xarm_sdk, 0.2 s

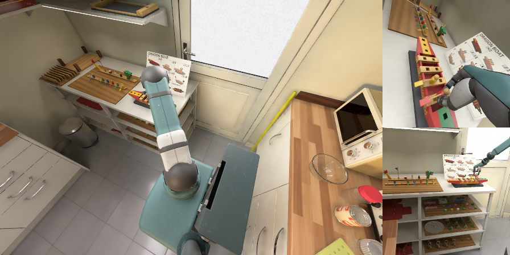R 550 -494 939, 0 5 -100, 65 -76 -3, 5, tips 15 34 124, 15 63 125, 7 45 63. Base. Head -65 55. Camera -29 107 1671, 24 -52 -82, -91 -42 0
arm.set_servo_cartesian([550.1, -493.9, 938.6, -178.0, -1.9, 40.7])
arm.set_gripper_position(47)
arm.move_thumb(14.8, 33.6, 124.1)
arm.move_index(15.3, 62.5, 124.9)
arm.move_middle(6.7, 45.2, 63.2)
base.move(0.0, 0.0, 0.0)
head.move(-65.0, 55.1)

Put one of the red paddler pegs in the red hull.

arm.set_servo_cartesian([550.2, -494.1, 932.5, -178.3, -1.9, 40.7])
arm.set_gripper_position(0)
arm.move_thumb(15.9, 40.8, 122.0)
arm.move_index(16.4, 54.7, 122.8)
arm.move_middle(6.6, 45.3, 63.1)
